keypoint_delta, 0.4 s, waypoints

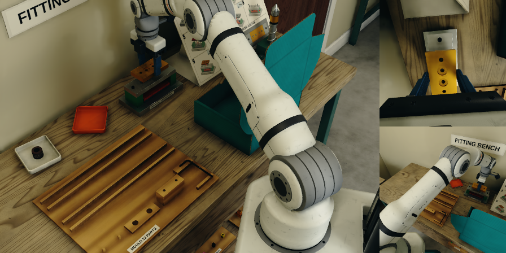R -125 944 1230, 0 100 1, 73 0 -68, 58. Base. Camera 1913, 0 70 71, 100 0 0

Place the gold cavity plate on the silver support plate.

R501508500506499494492499507 B500500500
